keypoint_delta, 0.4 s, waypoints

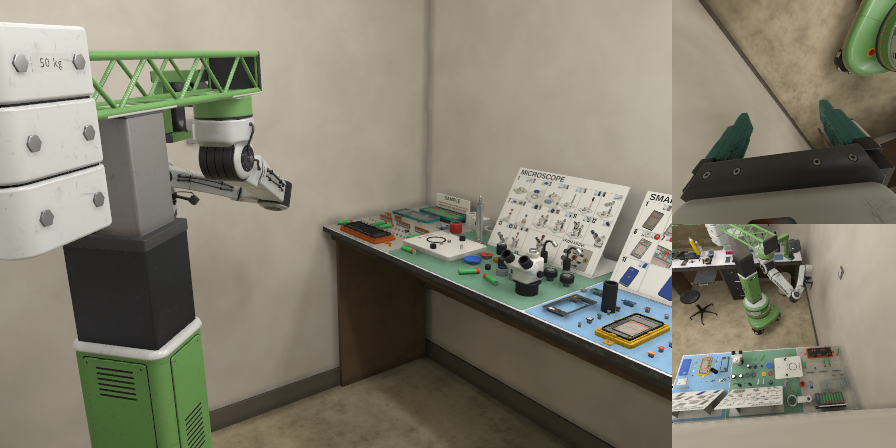R -533 544 1740, 0 100 0, 16 0 -99, 94. Base. Camera 671, -1 28 96, 100 3 0

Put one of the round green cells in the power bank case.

R500500500 B527508477
